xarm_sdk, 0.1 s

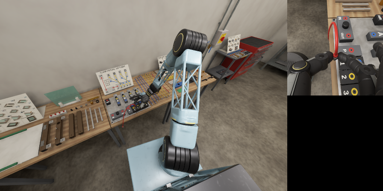R 583 88 1030, -3 71 -71, 100 6 2, 6, tips 0 -15 175, 30 95 176, 0 14 178, -30 94 176. Base. Head -17 49. Camera 15 181 1836, 63 -20 -75, -30 -96 0
arm.set_servo_cartesian([582.7, 87.7, 1029.7, 178.6, -45.1, 94.3])
arm.set_gripper_position(34)
arm.move_thumb(0.0, -15.4, 174.8)
arm.move_index(30.3, 94.8, 176.1)
arm.move_middle(0.0, 13.9, 177.9)
arm.move_ring(-30.3, 94.3, 176.3)
base.move(0.0, 0.0, 0.0)
head.move(-17.2, 48.7)

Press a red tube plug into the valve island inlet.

arm.set_servo_cartesian([623.9, 108.8, 1014.5, 176.4, -45.0, 88.4])
arm.set_gripper_position(0)
arm.move_thumb(0.0, 5.7, 164.8)
arm.move_index(30.3, 95.6, 176.2)
arm.move_middle(0.0, -23.0, 156.8)
arm.move_ring(-30.3, 95.1, 176.4)
head.move(-17.1, 48.7)
